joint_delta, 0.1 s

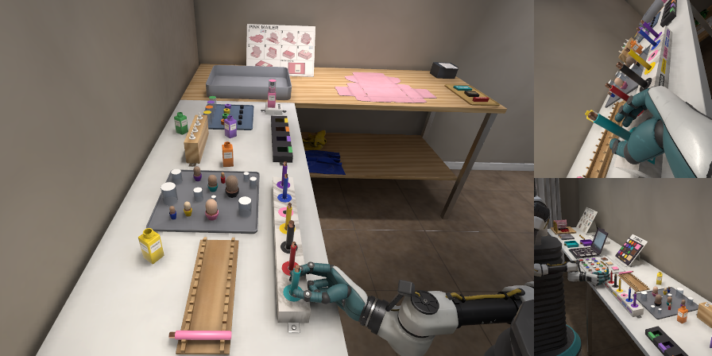R joints -25 7 115 95 37 4, 393 -307 67, 100 6 0, 6 -100 -4, 25, tips 15 27 125, 24 67 126, 7 67 125, -10 39 60, -22 40 55. Torso joints 375. Base. Camera 479 109 620, -3 -82 -57, -100 1 3

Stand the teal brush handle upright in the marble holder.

R489509517508503498499t500500500i500501500m500500500r500502509l501500502 B500500500
